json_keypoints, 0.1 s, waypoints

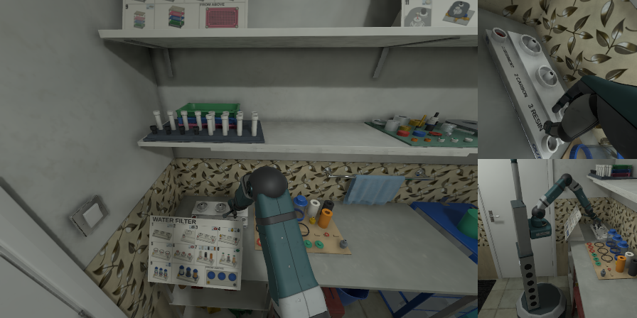R 647 6 106, 1 -8 -100, 99 10 0, 10, tips 16 28 123, 16 62 123, 6 43 74. Base. Camera 27 149 847, 83 -23 -50, -27 -96 0
{"arm": {"points": [645.5, 15.6, 225.3, 631.8, 4.3, 105.7, 661.4, 7.3, 105.7], "thumb": [16.0, 28.0, 122.8], "index": [16.4, 62.0, 123.4], "middle": [6.3, 43.4, 73.5]}, "base": [0.0, 0.0, 0.000]}

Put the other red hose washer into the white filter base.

{"arm": {"points": [617.1, -58.8, 226.9, 598.3, -66.1, 107.2, 634.7, -67.8, 107.1], "thumb": [15.0, 24.5, 124.0], "index": [14.6, 69.4, 125.3], "middle": [6.3, 43.4, 74.2]}}
